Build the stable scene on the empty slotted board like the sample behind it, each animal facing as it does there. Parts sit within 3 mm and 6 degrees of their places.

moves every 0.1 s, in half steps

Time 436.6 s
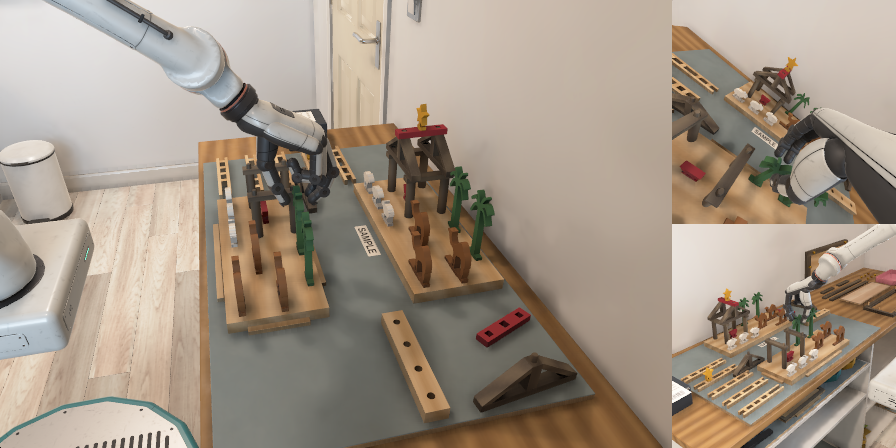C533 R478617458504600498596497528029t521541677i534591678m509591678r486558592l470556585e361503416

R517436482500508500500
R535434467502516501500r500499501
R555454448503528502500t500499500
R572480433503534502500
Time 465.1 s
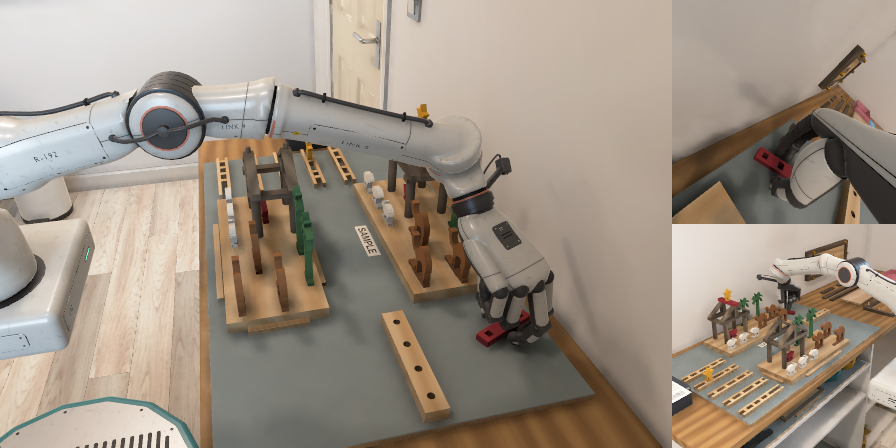C533 R565650412500600500560500420040t521536676i534597678m509597678r486557594l470555584e439568423

hold
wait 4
R497498501t501499501
Rt500502501i500497500m500497500
Rt500504500i500495500m500494500
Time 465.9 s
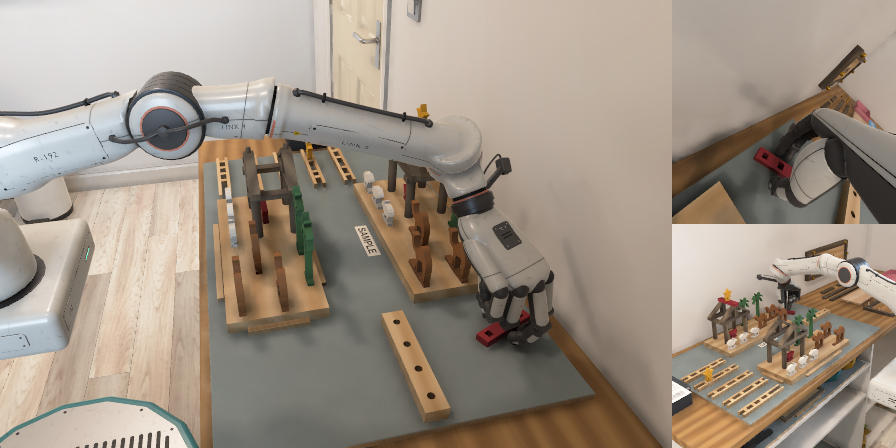C533 R565650412500600500560500420039t521536677i534596678m509597678r486557594l470555584e439568423

Rt500506500i500495500
Rt500507500i500495500m500494500
Rt500506500i500495500m500494500
Rt500506500i500495500m500494500
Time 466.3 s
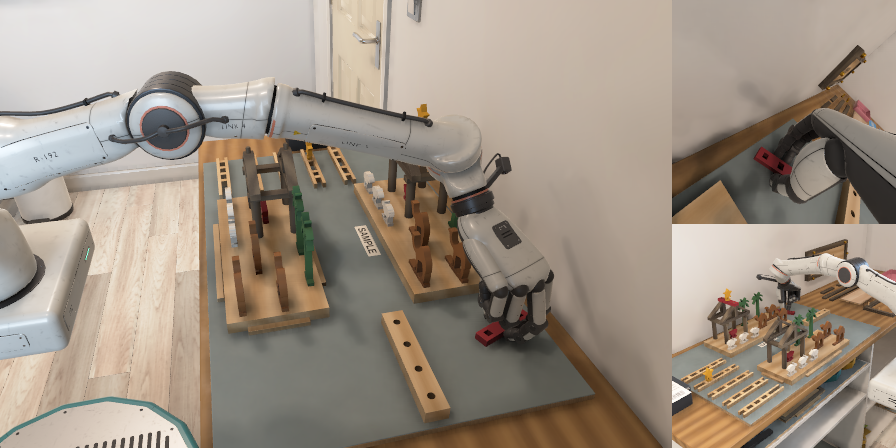C533 R565650412500600500560500420027t521542677i534590678m509589678r486557594l470555584e439568423

Rt500507500i500494500m500494500
Rt500507500i500494500m500494500
Rt500504499i500499500m500498500
R497500498t501508497i499498499m499497498r500500498l501500499
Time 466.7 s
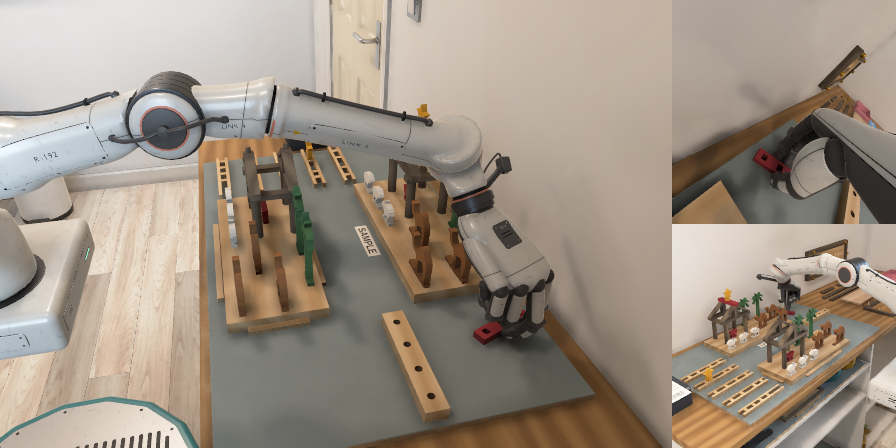C533 R565650412500600500560500420021t521543678i534586679m509585679r486557594l470555584e439568423

Rt501512496i499497498m499496497r500500496l501500496
Ri499495498r500500496l501501496
Rm500495498r500500496l501501496
Rr500500496l501501496
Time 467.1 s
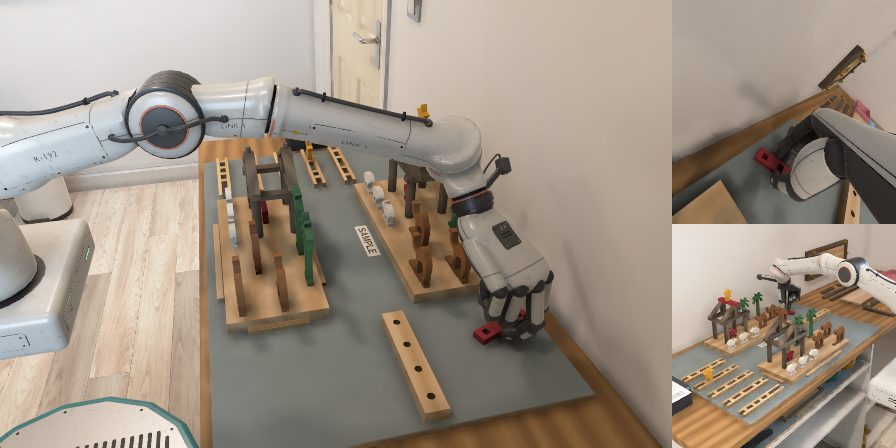C533 R565650412500600500560500420020t521545677i534586678m509585678r486557590l470556580e439567423

Rr500500496
Rr500501496l500501497
Rr500501496l500501497
hold
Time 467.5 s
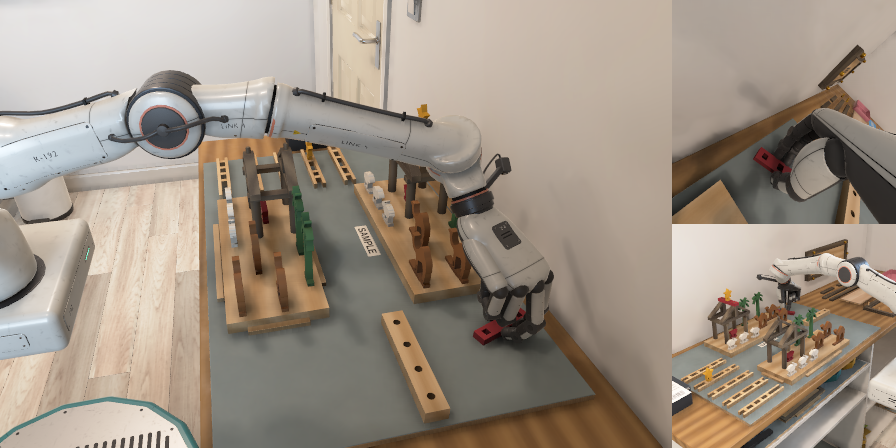C533 R565650412500600500560500420020t521545677i534586678m509585678r486557585l470558576e439567423

Rr499501496l500501497
hold
R498484499
R497466501r500502498l500501499
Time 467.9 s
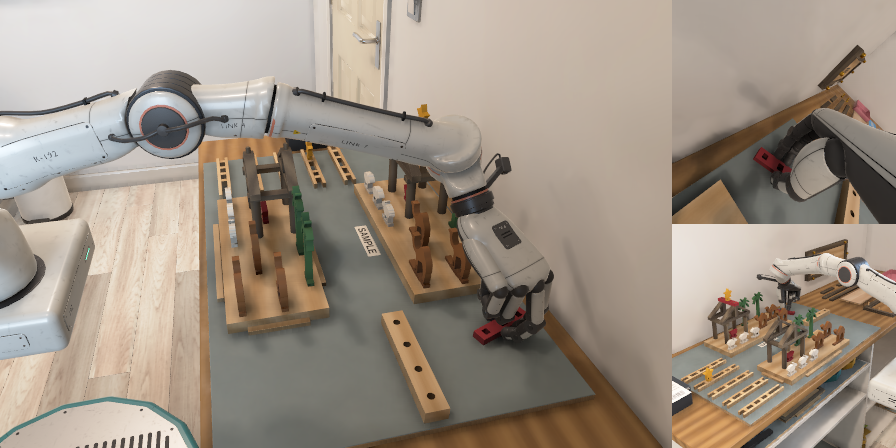C533 R565649412500600500560500420020t521545677i534586678m509585678r486558581l469559573e439567423

R486442508
R471424518500502500500
R455416532500504500500r499502499
R439422543500506500500
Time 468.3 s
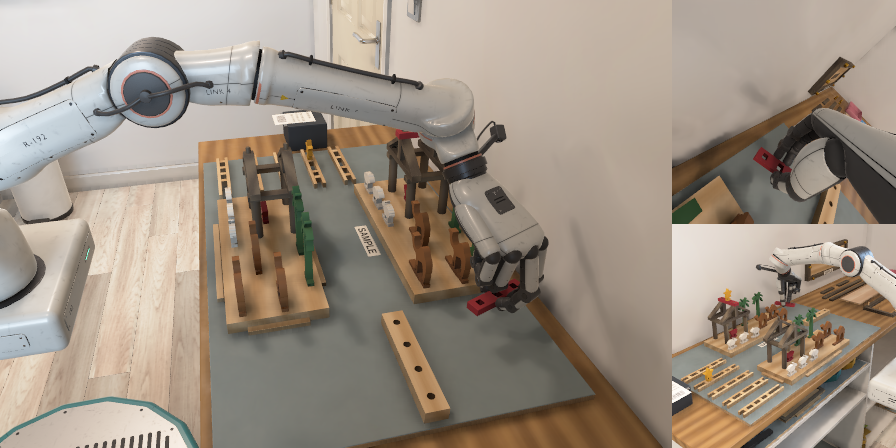C533 R559635415501600501559500419020t521545677i534586678m509585678r486560580l469560573e434554424

R425436552499506502500
R417444557501506503500
R415452560501508503500
R414458562501508503500
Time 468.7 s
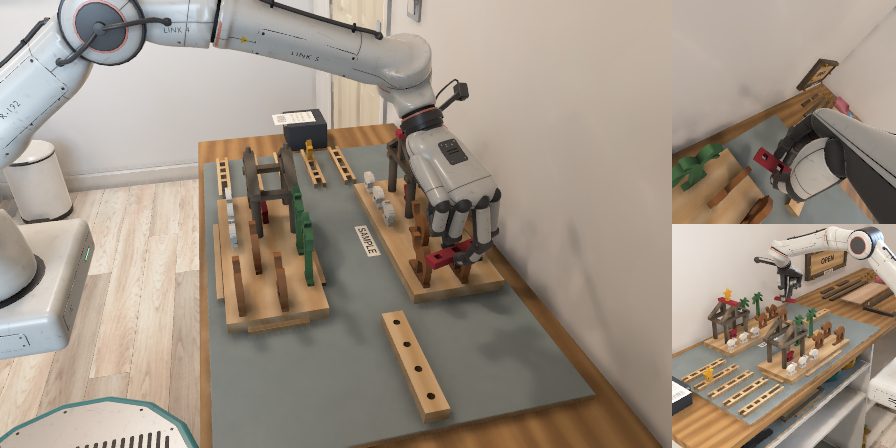C533 R543622427502600501554500416020t521545677i534586678m509585678r485561580l469560573e421535428

R412462563501508503500
R413466561500508504500
R410466562500510504500
R412466563501510503500
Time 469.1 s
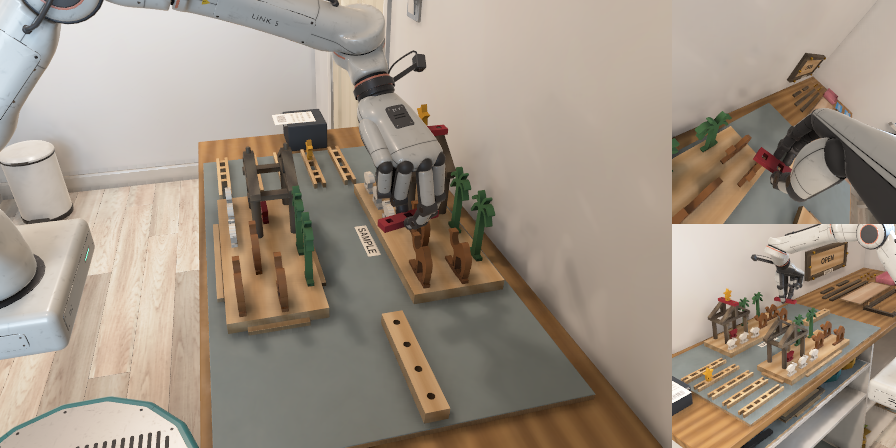C533 R524615440502600500549500413020t521545677i534586678m509585678r485561580l469560573e408523432

R409466563501508503500
R410466562500508504500
R412466563500508504500
R412468563501508503500
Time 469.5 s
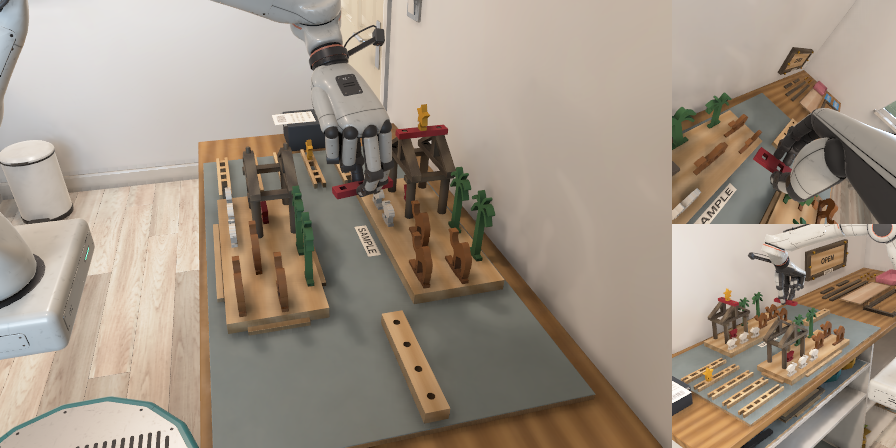C533 R505607454502600500544499410020t521545677i534586678m509585678r485561580l469560573e396516435

R412468563501508503500
R413466561501508503500
R412466563500508504500
R413468561502508505500
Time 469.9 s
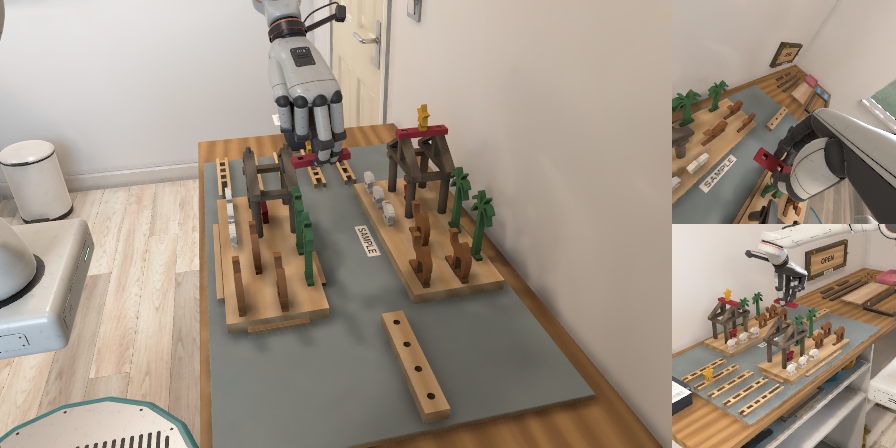C533 R486600467502600500538499408020t521545677i534586678m509585678r485561580l469560573e386512436

R412470563502508504500
R412472563501508503500
R416490558501508503500
R428510551501508503500
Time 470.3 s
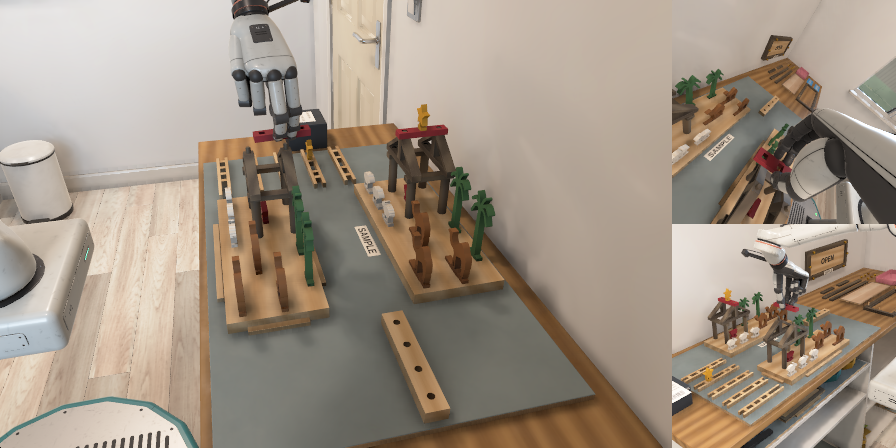C533 R467595481502600500532500405020t521545677i534586678m509585678r485561580l469560573e379510438

R449526533t500510498
R475532516
R492522502
R498508499
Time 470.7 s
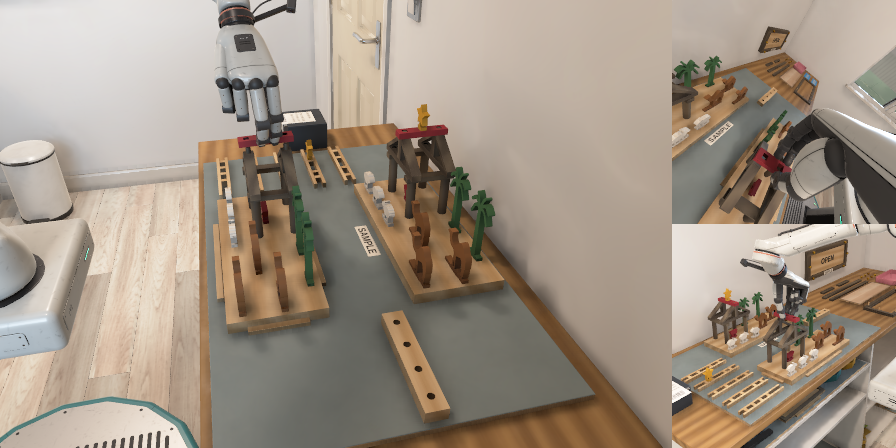C533 R460601485501600500530500405020t521545677i534586678m509585678r485561580l469560573e378510440

hold
hold
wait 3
R500498496
hold
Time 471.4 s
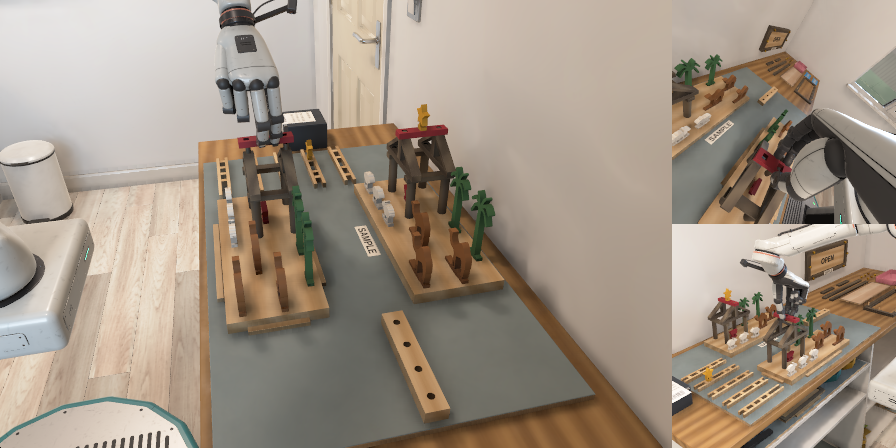C533 R460601485501600500530500405020t521545677i534586678m509585678r485561580l469560573e379510440

hold
R498498496
hold
R499498497502502501500
R499500497
R499502497500502500500
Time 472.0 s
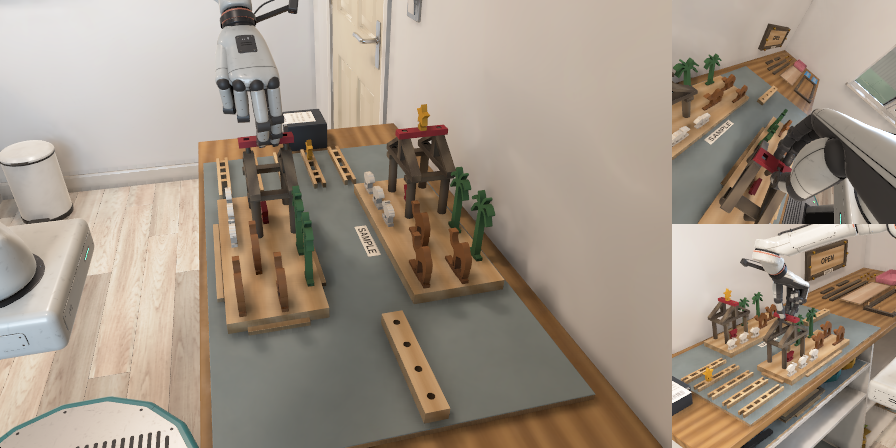C533 R460601485500600501530501404020t521545677i534586678m509585678r485561580l469560573e379510440

R499502497500504500500
R499502497
R499502497
R499504497
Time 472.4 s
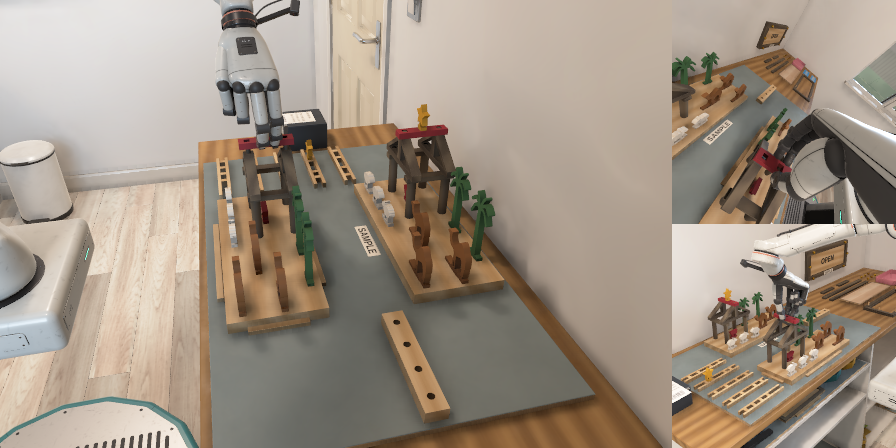C533 R461602485500600501528501404020t521545677i534586678m509585678r485561580l469560573e379511441

R499504497
R499504497
hold
hold
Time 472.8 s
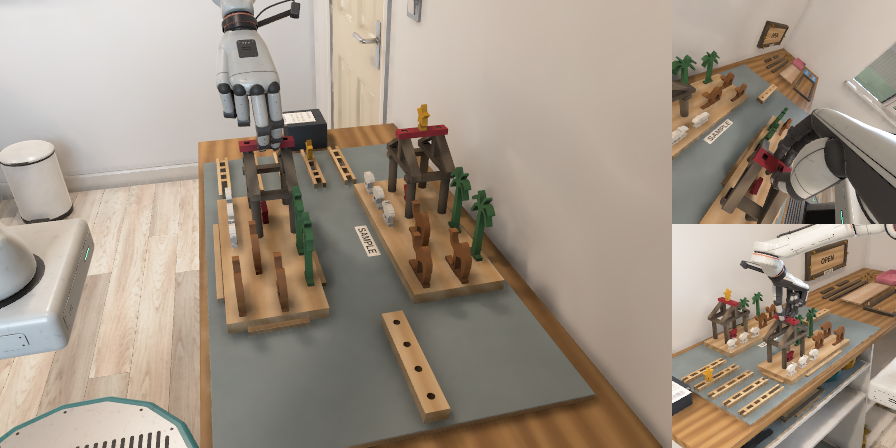C533 R461603485500600501528501404020t521545677i534586678m509585678r485561580l469560573e380511441

hold
R498500496
R499504497499500502500
R499506497
R499508497499500502500
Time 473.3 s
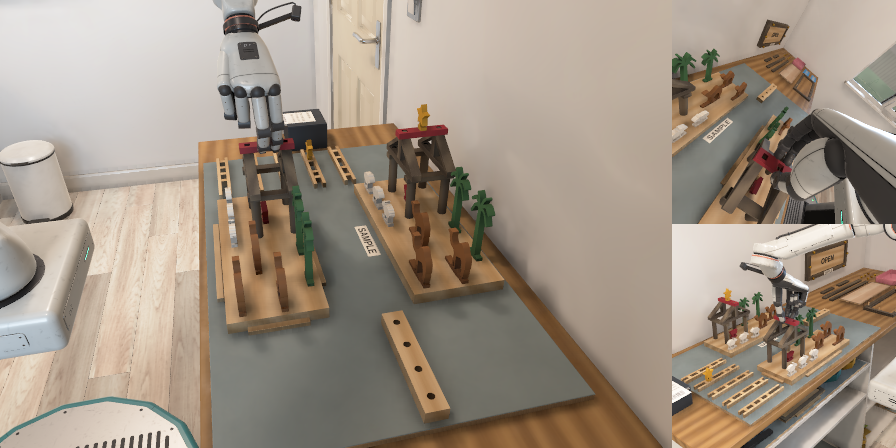C533 R461604485499600500528500404020t521545677i534586678m509585678r485561580l469560573e380511442

R499508497
hold
R499498497
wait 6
Rt500505499i500498500m500497499
R497498498t500499500i500501500m500501500
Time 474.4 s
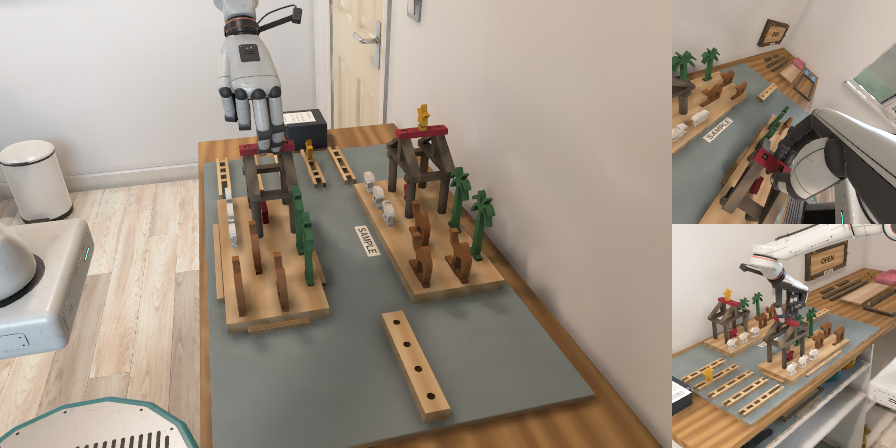C533 R461605485499600500528500404020t521545677i534586678m509585678r485561580l469560573e381512442

hold
Rt500498500i500502500m500502500
Rt500498500i500502500m500502500
Rt500497500i500503500m500503500
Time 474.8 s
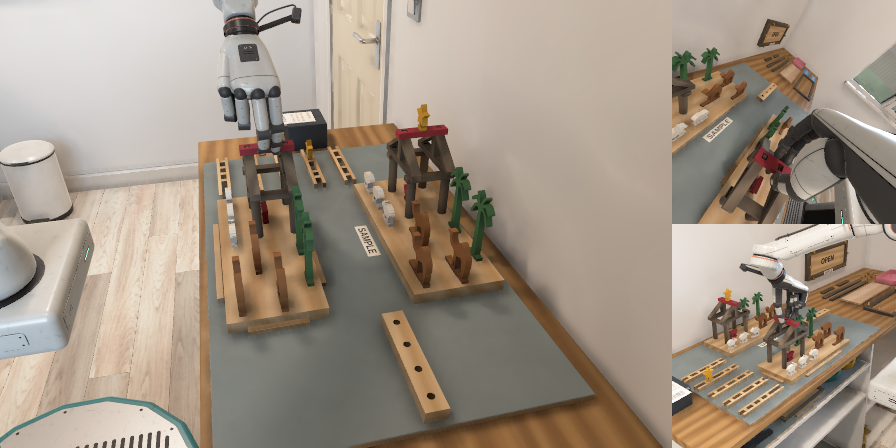C533 R460605485499600500528500404025t521542677i534588678m509588678r485561580l469560573e380512442

Rt500493500i500508500m500509500r500497504l500500503
Ri500508500m500509500r500497509l501497507
Rt501496499r500499507l500498504
Rr500499504l501497507
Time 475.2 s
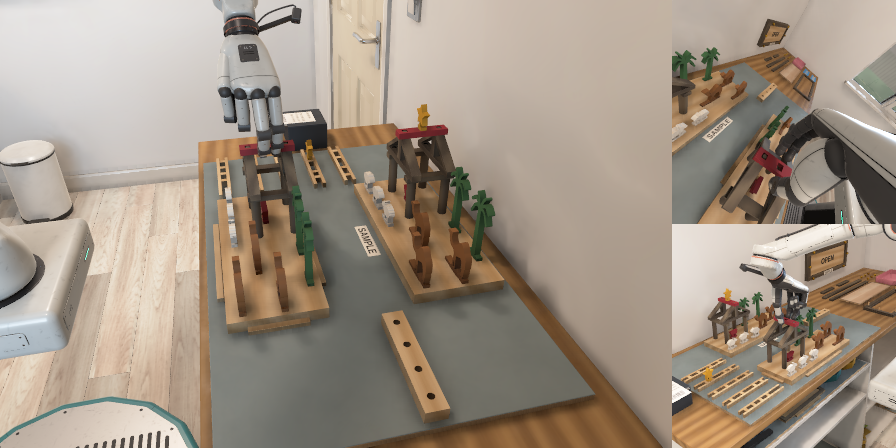C533 R460605485499600500528500404040t521536677i534596678m509597678r485558587l469557578e380512442

Rr500500503l501498505
Rl501499505
Rr500500503
Ri500499500m500498499r500499504l501500502
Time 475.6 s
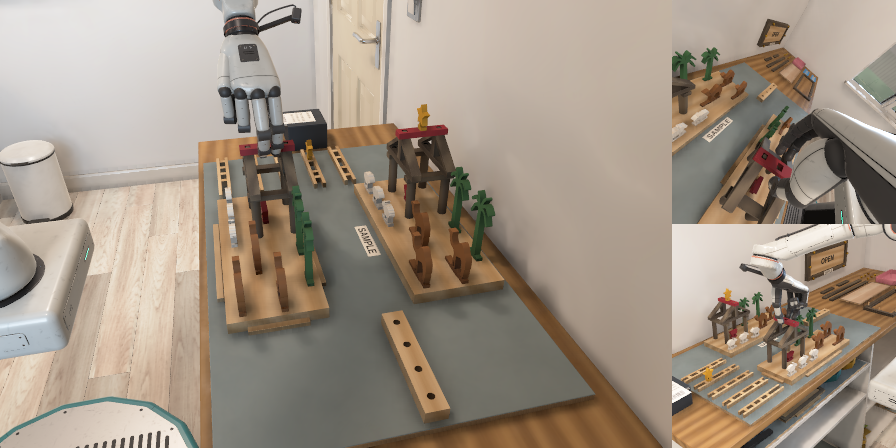C533 R460605485499600500528500404040t521536676i534597678m509597678r486558591l469556583e380512442

R501488498500498500500t500505500i500494500m500494499
R501472503500496500500
R503464523500486500500m500496500
R506466550500472500500m500499500
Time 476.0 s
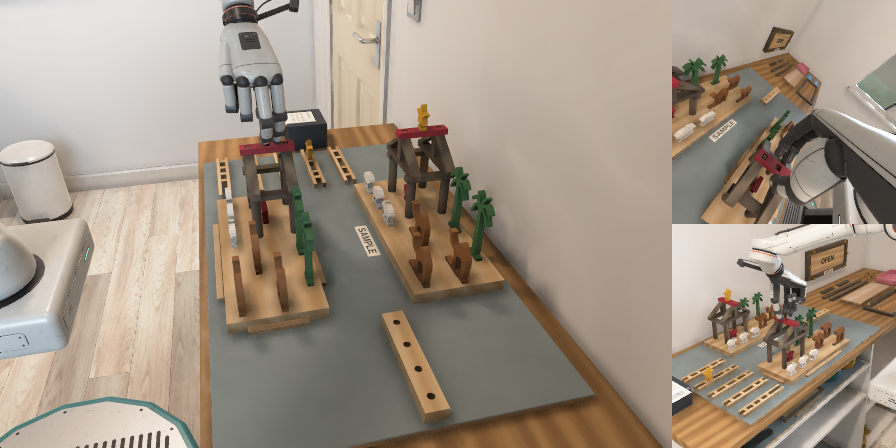C533 R461599489498600500536500407030t522541676i534591678m509592678r486557593l470555585e380511442

R511482575500458500500t500505499i499497499m500498499r500501498l500500498
R515502591501448498500t500501500i500499500m500499500r500501500l501500500
R517518599503442499500t500503499i500498499m500498499r500500499l500500499
R516522601503442499500t500498501i500502501m500501501r500500502l500500501
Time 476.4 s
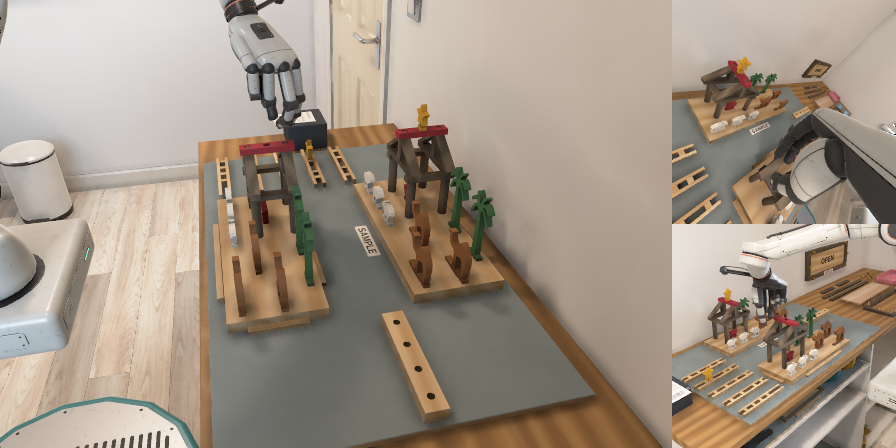C533 R465601509498600498569500427025t522543676i534589678m509590677r486557593l470555584e380514448

R516522601504440498500i500501500r500500501
R516522601504442498500
R516524601505442498500
R516528601505442498500
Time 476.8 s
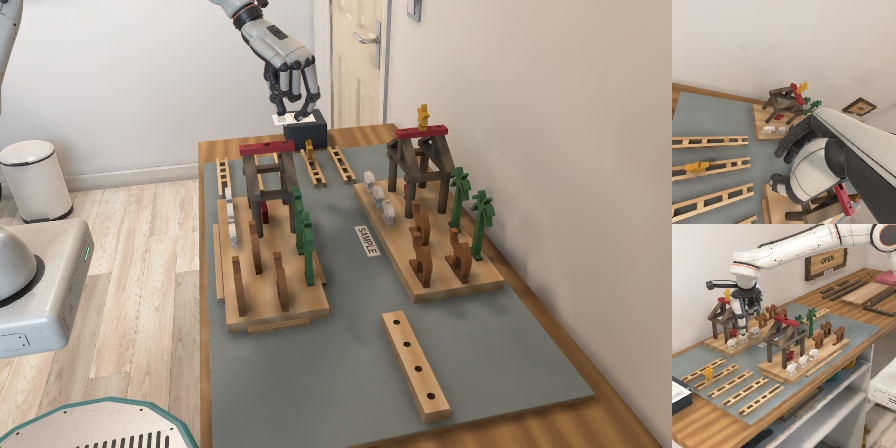C533 R468606532498600498593501464028t522541677i534591678m509591678r486557594l469555585e382518455

R517532597505442498500
R516536594505444498500
R515544591505446498500
R514554586505450498500
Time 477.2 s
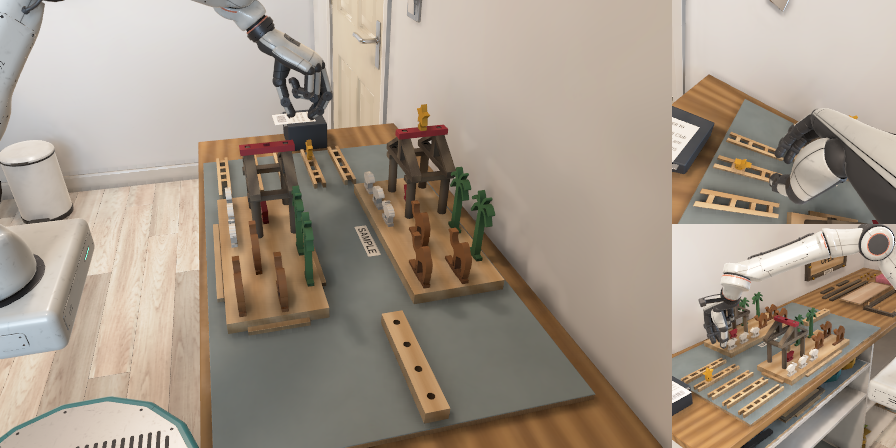C533 R472615553499600497600502505028t522541677i534591678m509591678r486557594l469555585e385524462

R511562570505458498500
R508566551505470498500
R506560531507482499500
R503544511
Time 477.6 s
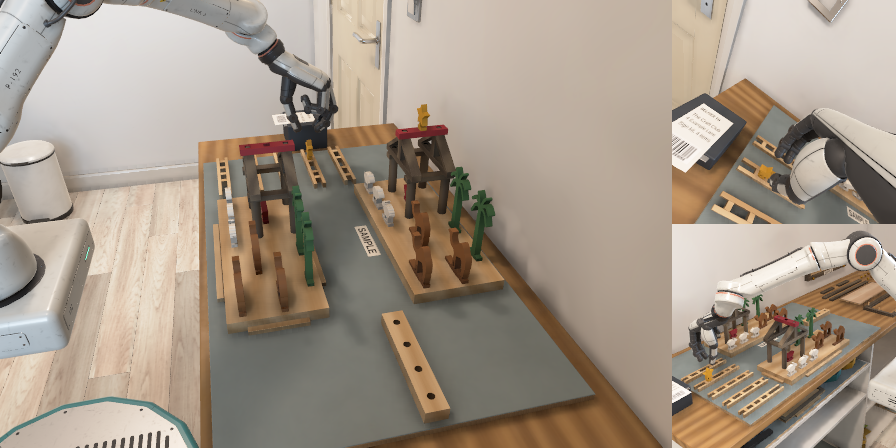C533 R474629563499600498597502524028t522541677i534591678m509591678r486557594l469555585e390531468

R500526500505498498500
hold
hold
hold
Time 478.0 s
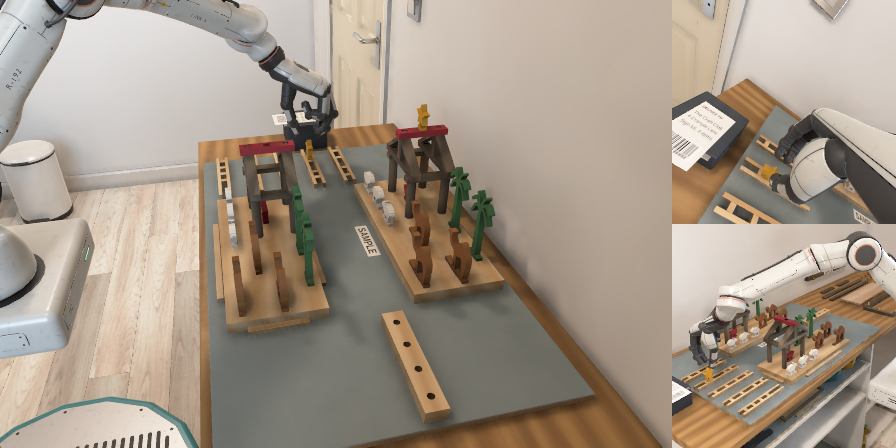C533 R474631563499600500597501525028t522541677i534591678m509591678r486557594l469555585e390531468

R499500497
R499508497
R500520496500498500500
R500530496
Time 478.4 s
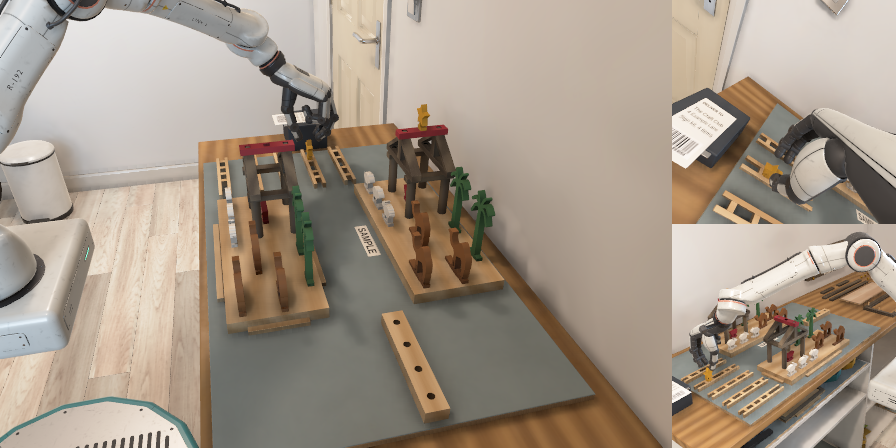C533 R474635563499600500597501526028t522541677i534591678m509591678r486557594l469555585e391532468

R499536497t500504500i500498500m500497500
R497532498t500506500i500496500m500495500
R497522498t500506500i500496500m500495500
R498508496t500506500i500496500m500495500
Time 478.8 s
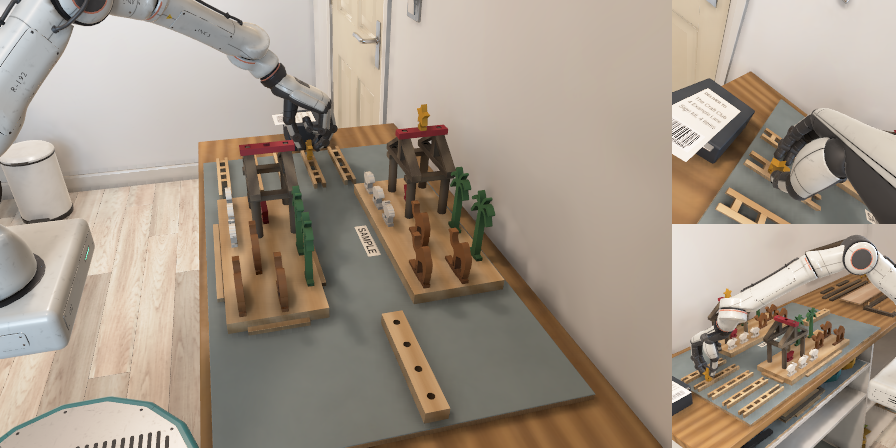C533 R474641563499600500597501526018t522547677i534587678m509586678r486557594l469555585e392534470

Rt500505500i500496500m500495500
Rt500505500i500496500m500495500
Rt499505500i500495500m500494500
Rt499503500i500495500m500494500
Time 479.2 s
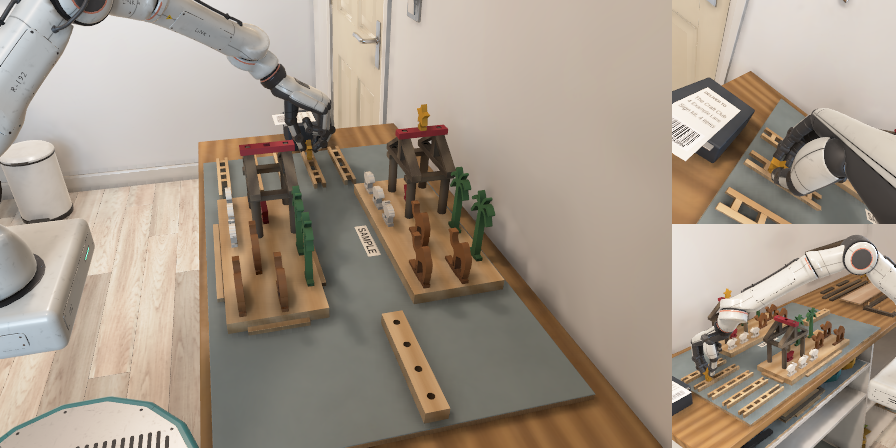C533 R474641563499600500597501526010t522551678i534582678m509581679r486557594l469555585e392534470

R498498499t500504499i500499500m500498499
R499490497t501510496i499498498m499497497r500500497l501500498
R498474495t502516494i499496497m499495496r500500496l501501496
R495450484t501516494i499494497m499493496r500500496
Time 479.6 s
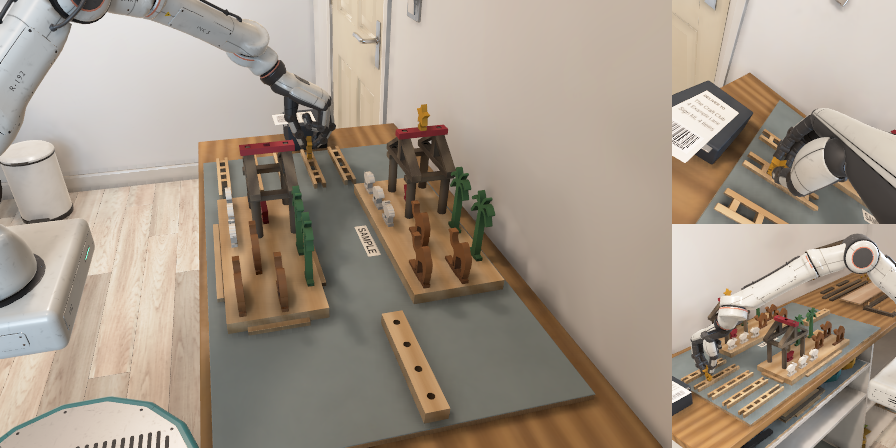C533 R474638562499600500597500526007t522553676i534583677m509581678r486557590l470556582e391533469

R493430468i499493498r500500496l501501496
R490422448t501514496r500500496l501501496
R486420432500500500500r500501496
R483424419r500501496l500501497
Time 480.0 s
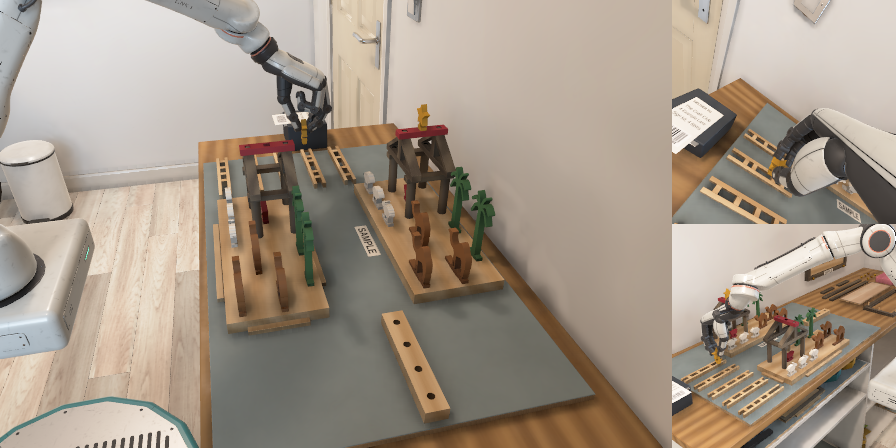C533 R471621551500600501597500526007t522553676i534583678m509581678r486558586l470557578e386522459

R484430411498500499500r500501496l500501497
R481440407
R481446404r500501496l500501497
R481448400
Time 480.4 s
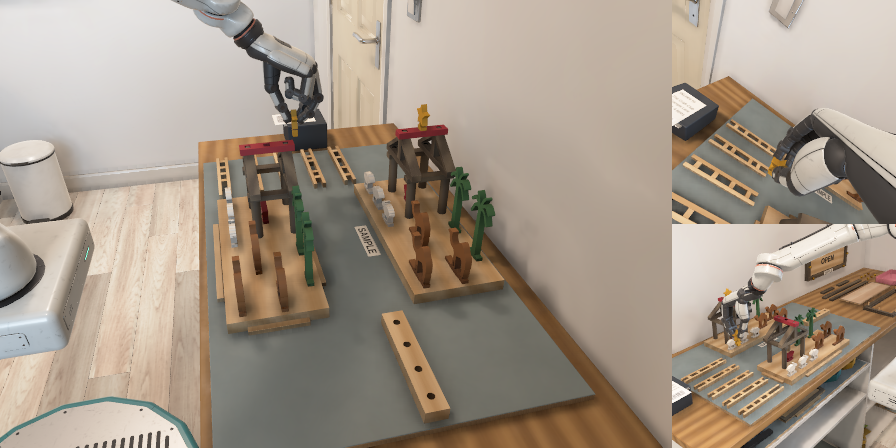C533 R468609531501600501597499526007t522553676i534583678m509581678r486559581l469559574e377511442

R481450400
R481452400498502499500m500493497r499502499l500501499
R479452399
R479452399
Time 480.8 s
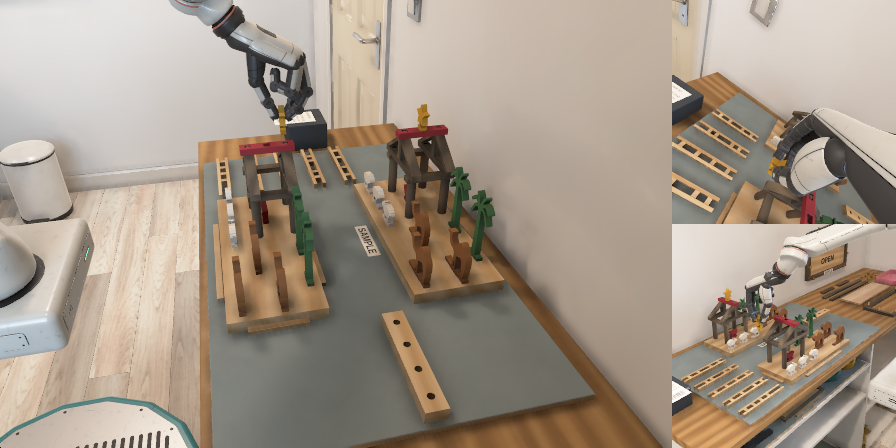C533 R464598509502600501597497525007t522553676i534583678m509581678r486560580l469560573e365504425

R482452398
R482458402
R483466412
R487484433
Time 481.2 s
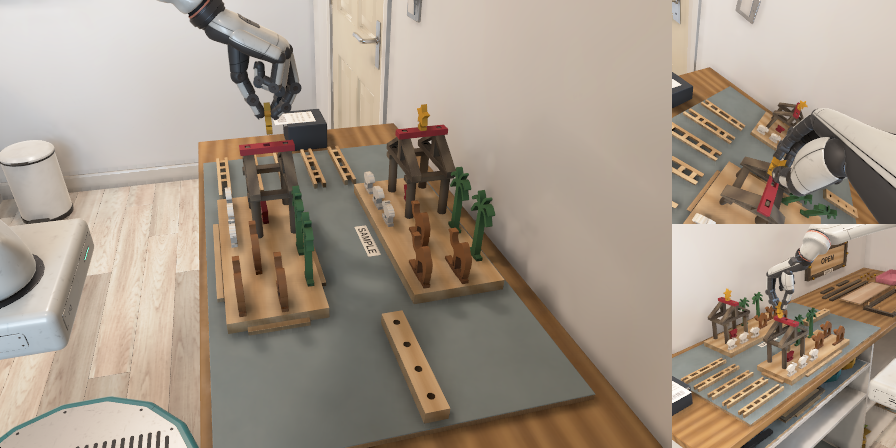C533 R461590490502600502597497525007t522553676i534583678m509581678r486560580l469560573e352503412

R493506459
R497516480
hold
hold
